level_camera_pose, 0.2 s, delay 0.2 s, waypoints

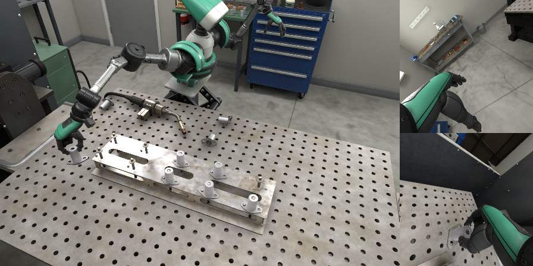R -465 716 752, -2 100 3, -91 0 -42, 15, tips 15 26 124, 15 67 125, 7 45 63, -10 42 56, -22 42 51. L 476 685 1807, 0 100 0, -92 0 40, 96, tips 15 12 123, 21 -106 124, 4 -106 125, -13 -107 122, -28 -104 102. Base. Camera 916, 0 64 77, 100 0 0
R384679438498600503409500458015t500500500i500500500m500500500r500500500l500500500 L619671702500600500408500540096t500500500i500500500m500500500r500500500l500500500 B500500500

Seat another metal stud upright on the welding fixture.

R399674443504600507404506472001t501515496i502485496m500500501r501499500l501499501
